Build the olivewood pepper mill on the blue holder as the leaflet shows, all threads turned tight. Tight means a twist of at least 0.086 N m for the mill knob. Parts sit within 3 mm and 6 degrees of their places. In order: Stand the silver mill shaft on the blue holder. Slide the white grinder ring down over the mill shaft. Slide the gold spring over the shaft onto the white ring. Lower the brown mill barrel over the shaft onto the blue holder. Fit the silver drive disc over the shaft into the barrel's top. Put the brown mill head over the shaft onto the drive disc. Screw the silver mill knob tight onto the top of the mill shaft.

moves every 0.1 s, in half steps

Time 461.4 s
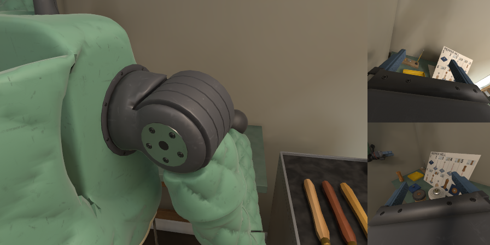C525 R508608516438507578578491562110e542678370 L354604570547507588586474456110e380486530

R501496496 L501496496
B499500497
B497500490
R503498497 B494500479
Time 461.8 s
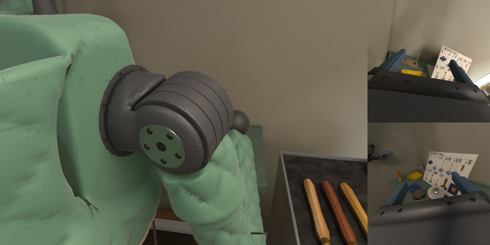C525 R510608514440507580579491560110e542678368 L357604571549507587585473454110e382486530

B490499469
B487499458
B485499450
B482499441
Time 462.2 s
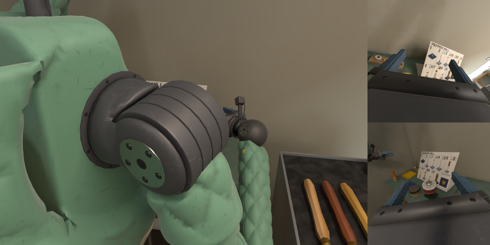C525 R527608497451507587587491549110e539677351 L383603574560507579578474443110e400485531

B480499436
B478500428
B478500425
B477499422
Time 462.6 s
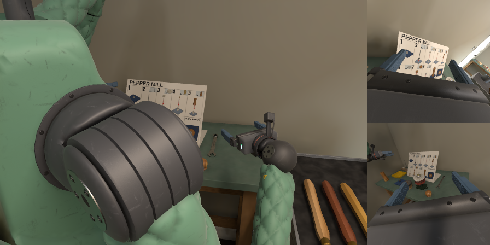C525 R548608467471507596595491529110e529678323 L424604573576507564564474428110e430485528

B475499419
B476499421
B477499422
B477499426
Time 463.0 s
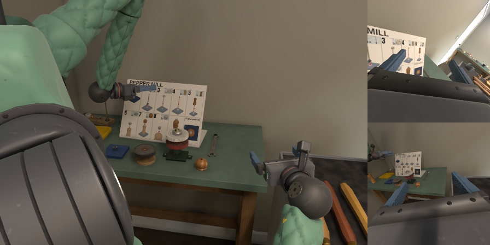C525 R564608429495507600599491506110e511677293 L469603561589507544545474414110e464485516

B479499431
B481500436
B483500443
B485499450
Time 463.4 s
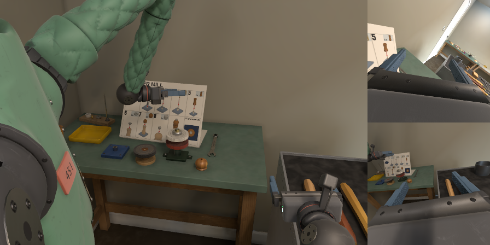C525 R569608398513507599599491487110e491677274 L501604546596507527528473408110e488486501

B487499460
B491499470
B494499481
B497500491
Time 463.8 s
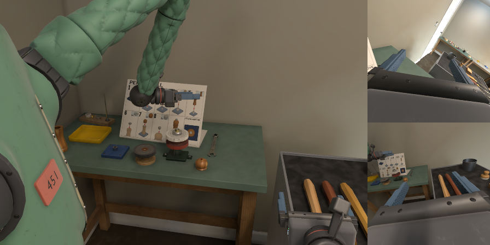C525 R570608383521507597597492479110e480677265 L513603536598507519521474406110e499486491

hold
hold
hold
R497496495
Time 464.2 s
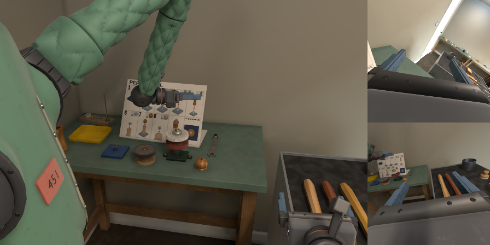C525 R570608384522508597597491479110e479678265 L513604537598507519520473406110e499486491

hold
hold
L498496499
hold
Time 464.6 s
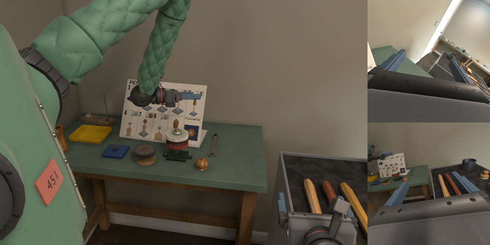C525 R570608383522507597597491479110e479678264 L513603537598507519520474406110e499485491

hold
L483500504502498501500
L466504513500498503494
L443508525501496506500
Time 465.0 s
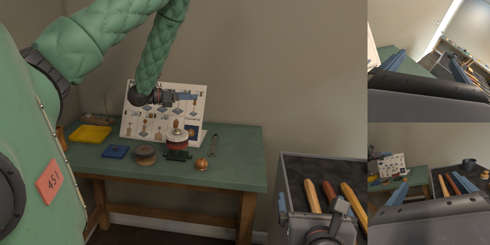C525 R570608384521507597597492479110e479678265 L509605539598509520522474406110e499487492

L424514535499494507489
L414518540499492507500e471526544
L406520547501492508494e434510560
L405520548501492508500e433510559
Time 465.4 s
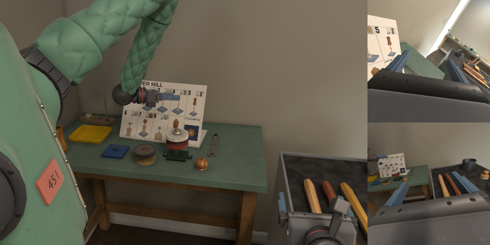C525 R570608384521507597597491479110e479678265 L490609549596515526529475407093e490490502

L404522550499490510495e453524547
L408522551501490511500e470534540
L414522550499492510495
L411522554499492510500
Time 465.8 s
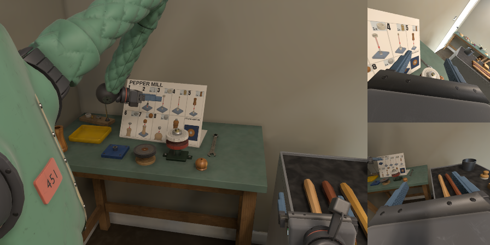C525 R570608383521507597597491479110e479677264 L473614559593521531535477409083e481496512

L410522555499490510494
L410522558501490508500
L410522558499490510495
L410524561497488513500
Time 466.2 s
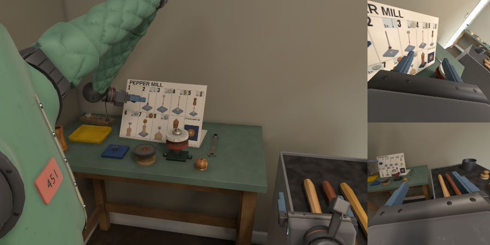C525 R570608384521507597597491479110e479677264 L451621574588529538544480413072e473505520

L413526560497484516495
L415528562496480520500
L415528565494478523495
L415528567491476526500e490526512
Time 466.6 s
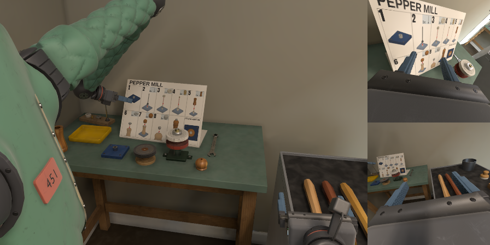C525 R570608383521507597597492479110e479677264 L432628588576544548559484421062e469512524

L415528567491474526495
L415528567489474525500
L414528569488474524494
L418530570487474525500
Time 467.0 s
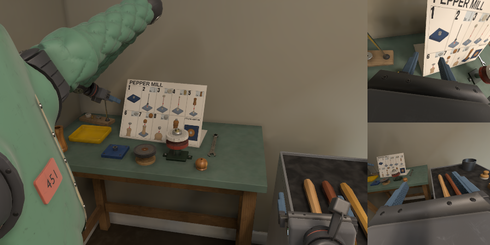C525 R570608384521507597597491479110e479678264 L416634602560559555573489432051e466518527

L420530568485474524495
L421528570484474523500
L422528568485476521496e479540516
L426528566485478518500e473538517
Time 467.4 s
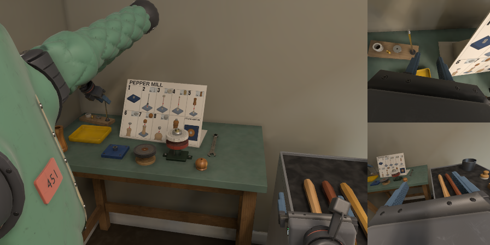C525 R570608384521507597597492479110e479678264 L397642619536575555586496449042e462526531

L436524558486478517500
L449518546488482514500
L467510530492488509500
L484502513496494505500
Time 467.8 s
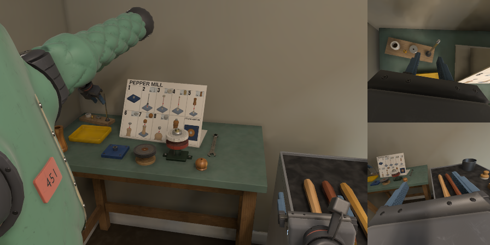C525 R570608384521507597597491479110e479677264 L388646628524582552591499459042e458533533

L496498502499498502497
L500496497499500502497
hold
hold
hold
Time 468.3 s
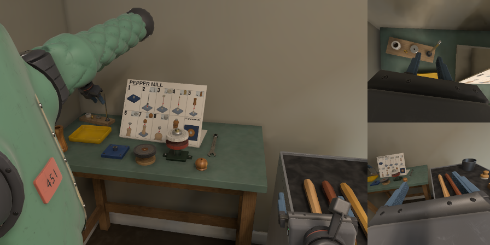C525 R570608384521507597597491479110e479677264 L387646629523583552591500460039e458533533

hold
hold
L497494495
L498492493
hold
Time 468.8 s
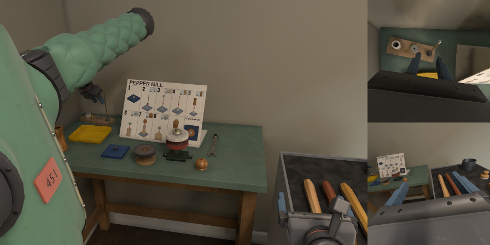C525 R570608384521507597597491479110e479677264 L387646628523583552591500460039e458533533

hold
hold
L503504503501500498496
L509512508501500498485
L516522516
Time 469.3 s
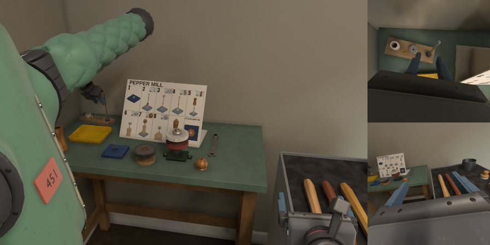C525 R570608384521507597597491479110e479677264 L388647629523582552591500460033e457534533

L520530519500500500489
L522534524
L518534523
L512528517
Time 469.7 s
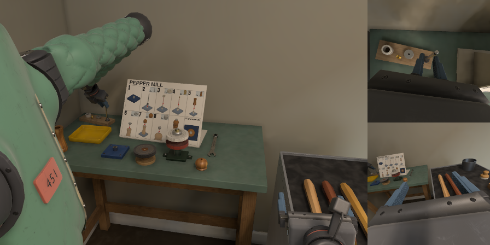C525 R570608384521507597597491479110e479677264 L393655635523582552591500460022e455538535

L504518511
L500506503
hold
hold
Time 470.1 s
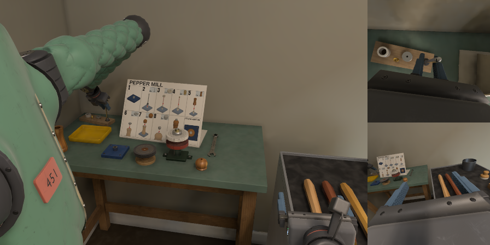C525 R570608384521507597597491479110e479677264 L394658636523582552591500460022e454540535

L500496497500500500478
L498496499
hold
hold
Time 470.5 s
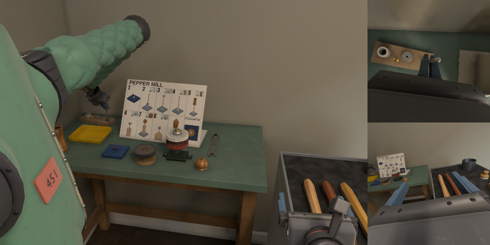C525 R570608384521507597597491479110e479677264 L394658637523582552591500460004e454540535

hold
hold
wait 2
L500480497
L499462494
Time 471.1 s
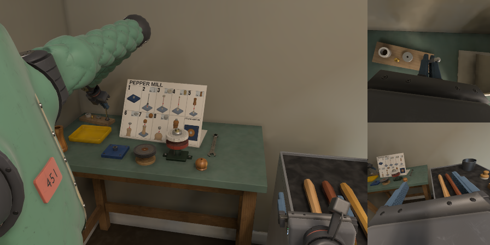C525 R570608384521507597597491479110e479677264 L394657637523582552592500460004e454539535

L502444488
L504434477
L512444458500496500500e537466484
L517462439500492500500
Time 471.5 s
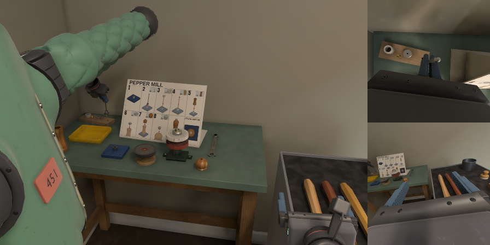C525 R570608383522507597597491479110e479677264 L395646632523582552592500461004e461532532

L524482421500490500500
L528496407500490500500
L532502402500490500500
L529504402498490499500e555478468
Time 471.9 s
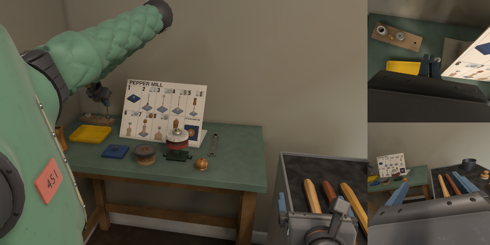C525 R570608384521507597597492479110e479678264 L402644611518582554595500469004e475526525

L529504399498490499500e554478467
L528502401500490500500e556482464
L532498399500490500500e560482459
L532492399498490499500e556480458
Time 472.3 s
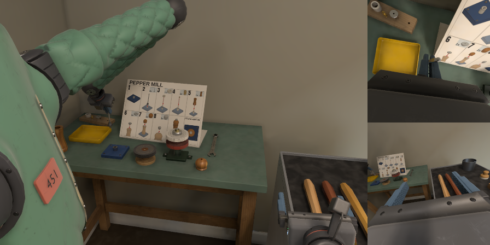C525 R570608384521507597597491479110e479678264 L409645589514582556597500476004e487520517

L532486399498492499500e556476455
L529482402e553478455
L530480405500498500500e551478454
L529484409500498500500e547482456
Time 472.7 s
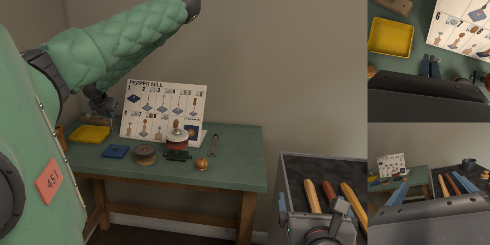C525 R570608383521507597597491479110e479677264 L417641569512582556598500480004e498515508

L524504421500496500500e539498465
L517524436e531516479
L512534455
L506530474498500499500
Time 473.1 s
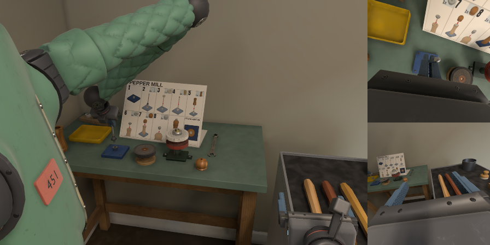C525 R570608384521507597597491479110e479677265 L420647557511582556598500481004e504517503

L502516488
hold
hold
L498494496
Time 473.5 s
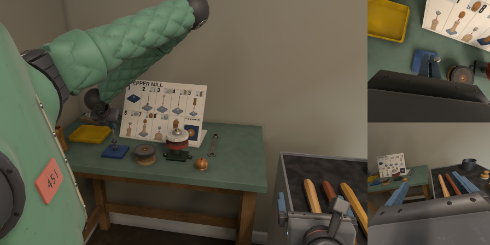C525 R570608384521507597597491479110e479677264 L421648556511582556598499481004e504519503

hold
hold
L498500499
L500504497
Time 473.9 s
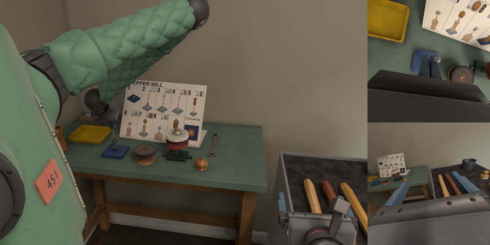C525 R570608383521507597597491479110e479677264 L421648556511582556598499481004e504519503

L500506497500498500500
L501508496
L501508496e504506498
L500506497e504506498
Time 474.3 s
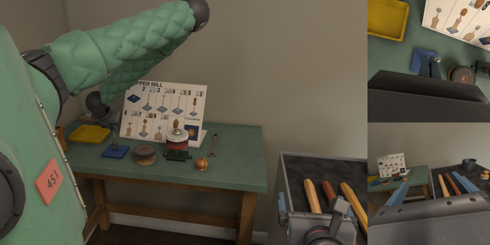C525 R570608384521507597597491479110e479677264 L421651556511582556598500482004e505521504

L498506499e503506500
L497506497e503508500
L500508497e503508500
L498508499e503508500
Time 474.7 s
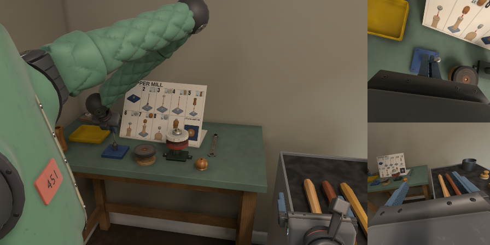C525 R570608384521507597597491479110e479678264 L421653556510582556598500482004e504523504

L500506497e503506500
L500506497e503508500
L500504497e504508498
Le501504498
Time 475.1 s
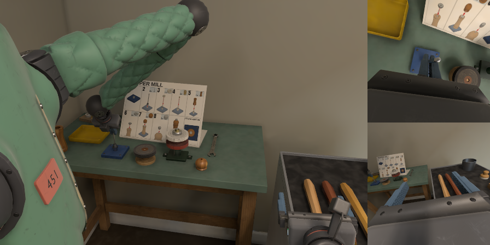C525 R570608384521507597597491479110e479677264 L421655556510582556598500482004e504524505

hold
L498498499
hold
L498498499500500500526
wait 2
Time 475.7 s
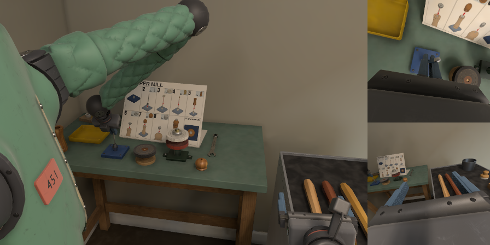C525 R570608384521507597597491479110e479677264 L421655556510582556598500482016e504525505

hold
hold
hold
L498490493
